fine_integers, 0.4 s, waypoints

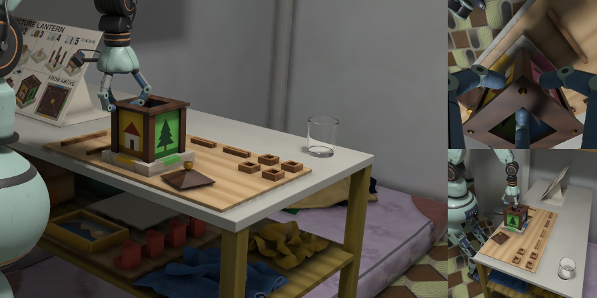R 364 62 919, 1 -2 -100, 97 26 1, 43, tips 0 -30 132, 25 15 132, -26 15 132. Base. Camera -636 -1018 1298, 76 58 -30, 62 -78 4
36355,6188,91890,18981,24736,-151,4335,0,-2955,13152,2543,1544,13177,-2578,1479,13156,0,0,0

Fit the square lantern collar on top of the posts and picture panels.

37128,5323,95706,18511,25093,-172,8034,0,-4883,14569,4295,2471,14638,-4259,2507,14652,3,-1,0
